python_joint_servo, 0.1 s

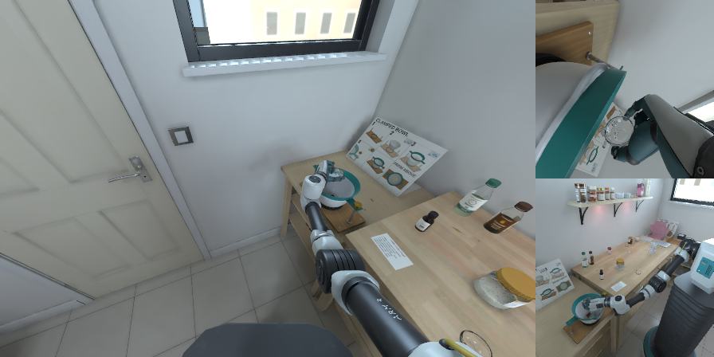R joints 41 -2 40 -86 -37 9, 708 -321 194, 26 -94 -23, 96 27 -1, 35, tips 14 12 124, 15 77 125, 6 45 62, -10 43 56, -22 42 51. Torso joints 428. Base. Head 0 41. Camera 79 -3 719, 75 0 -66, 0 -100 0
arm.servo_j([0.722, -0.032, 0.696, -1.498, -0.652, 0.152])
arm.gripper.move(0.035)
arm.move_thumb(0.014, 0.012, 0.124)
arm.move_index(0.015, 0.077, 0.125)
arm.move_middle(0.006, 0.045, 0.062)
arm.move_ring(-0.010, 0.043, 0.056)
arm.move_little(-0.022, 0.042, 0.051)
torso.move(0.428)
base.move(0.000, 0.000, 0.000)
head.move(-0.001, 0.719)

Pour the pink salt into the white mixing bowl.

arm.servo_j([0.711, -0.025, 0.690, -1.566, -0.636, 0.196])
arm.gripper.move(0.020)
arm.move_thumb(0.016, 0.025, 0.123)
arm.move_index(0.016, 0.065, 0.124)
arm.move_little(-0.021, 0.041, 0.051)
